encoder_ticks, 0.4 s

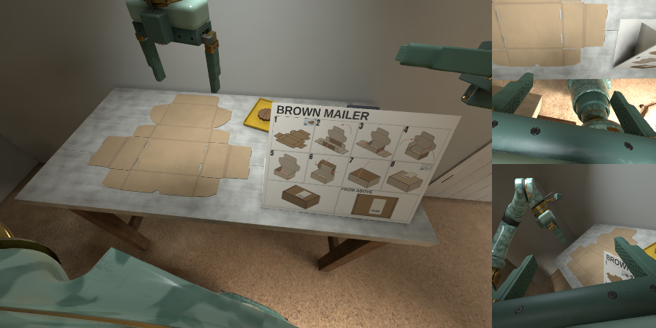R joints 75 57 -50 116 140 -43 -9, 476 -87 430, 20 98 -9, 92 -22 -33, 110. L joints 134 51 -106 107 154 -118 94, 446 252 348, 0 0 -100, 0 -100 0, 110. Torso joints 300. Base. Head 20 53. Camera 151 25 547, 57 20 -80, 34 -94 0
2903,2692,1474,3371,3644,1562,1951,110,3572,2632,845,3268,3798,711,3113,110,300,0,0,2048,2273,2650

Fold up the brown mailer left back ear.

2977,2720,1430,3359,3679,1306,1971,110,3572,2632,845,3268,3798,711,3113,110,300,0,0,2048,2273,2650
